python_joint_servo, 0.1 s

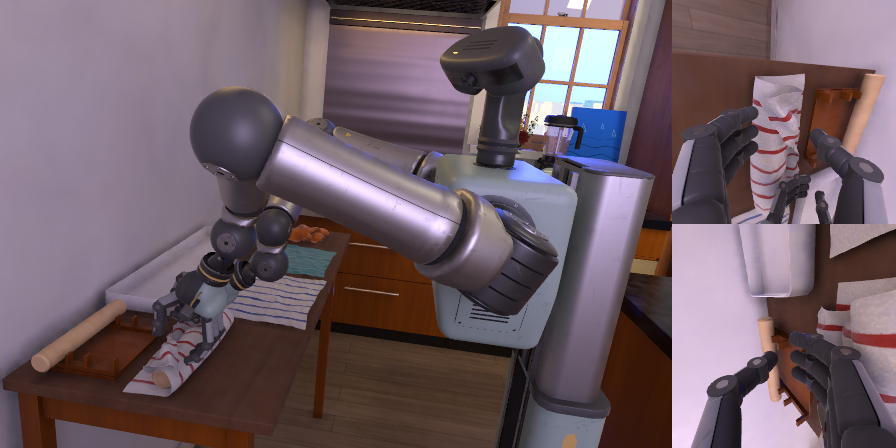R joints 106 16 -127 111 -56 -56 1, 650 -82 74, 86 0 -51, -51 -1 -86, 13, tips 0 -16 145, 23 15 146, 0 15 147, -23 15 146. L joints 116 20 -121 112 -61 -11 -1, 572 80 84, 43 -1 -90, 90 0 43, 59, tips 0 39 145, 23 -37 147, 0 -37 146, -23 -38 147. Torso joints 684. Base. Camera 210 829 545, 12 -96 -27, -99 -14 8
right.servo_j([1.845, 0.282, -2.220, 1.934, -0.978, -0.984, 0.022])
right.gripper.move(0.013)
right.move_thumb(0.000, -0.016, 0.145)
right.move_index(0.023, 0.015, 0.146)
right.move_middle(0.000, 0.015, 0.147)
right.move_ring(-0.023, 0.015, 0.146)
left.servo_j([2.027, 0.346, -2.106, 1.954, -1.060, -0.184, -0.015])
left.gripper.move(0.059)
left.move_thumb(0.000, 0.039, 0.145)
left.move_index(0.023, -0.037, 0.147)
left.move_middle(0.000, -0.037, 0.146)
left.move_ring(-0.023, -0.038, 0.147)
torso.move(0.684)
base.move(0.000, 0.000, 0.000)

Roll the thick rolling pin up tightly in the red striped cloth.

right.servo_j([1.844, 0.283, -2.223, 1.932, -0.970, -0.985, 0.017])
right.move_thumb(0.000, -0.017, 0.145)
right.move_index(0.023, 0.015, 0.147)
left.servo_j([2.020, 0.344, -2.109, 1.951, -1.058, -0.189, -0.017])
left.gripper.move(0.060)
left.move_index(0.023, -0.038, 0.147)
left.move_middle(0.000, -0.038, 0.146)
